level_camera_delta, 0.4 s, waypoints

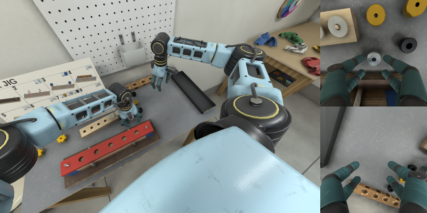R 3 455 466, 0 100 0, -53 0 -85, 58, tips 19 -37 130, 19 37 131, -19 37 131, -19 -38 131. L -152 549 287, 0 100 0, 89 0 46, 38, tips 19 27 131, 19 -27 131, -19 -27 131, -19 27 131. Base. Camera 576, 0 82 57, 100 0 0

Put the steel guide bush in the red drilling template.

R501501501500499500499t500500500i500500500m500500500r500500500 L500499500499498500473t500491499i500511498m500510498r500490498 B500499500
